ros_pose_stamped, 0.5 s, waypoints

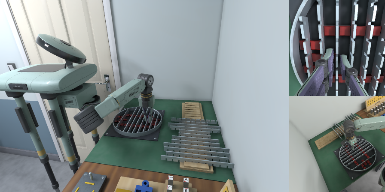R 576 42 913, 0 0 -100, -100 -2 0, 12. Base. Camera 801 -771 1444, -26 87 -41, 97 25 -7
pose: {position: {x: 0.5755, y: 0.0420, z: 0.9127}, orientation: {x: 0.714, y: -0.700, z: -0.003, w: 0.000}}
gripper: {position: 0.0120}
base: {forward: 0.0000, left: 0.0000, turn_left: 0.000}

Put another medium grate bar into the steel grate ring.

pose: {position: {x: 0.5765, y: 0.0436, z: 0.9349}, orientation: {x: 0.735, y: -0.678, z: -0.003, w: 0.000}}
base: {forward: -0.0001, left: 0.0000, turn_left: 0.000}
